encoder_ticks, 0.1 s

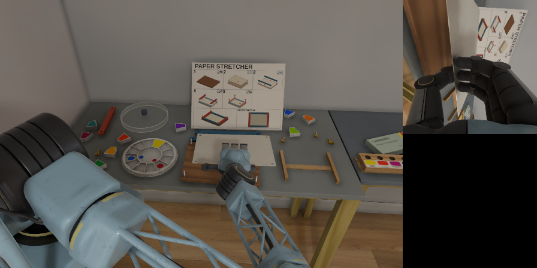R joints 91 102 59 130 7 -20 -121, 643 -79 136, 80 42 -43, 38 21 90, 0, tips 0 -34 177, 30 -18 150, 0 -16 155, -30 -16 153. Torso joints 678. Base. Camera -86 -427 864, 65 43 -62, 55 -83 0
3086,3209,2724,3522,2132,1823,669,0,0,-34,177,30,-18,150,0,-16,155,-30,-16,153,678,0,0,2048

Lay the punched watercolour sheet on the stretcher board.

3086,3249,2711,3547,2107,1776,666,0,0,-30,176,30,-16,152,0,-16,154,-30,-16,153,678,0,0,2048
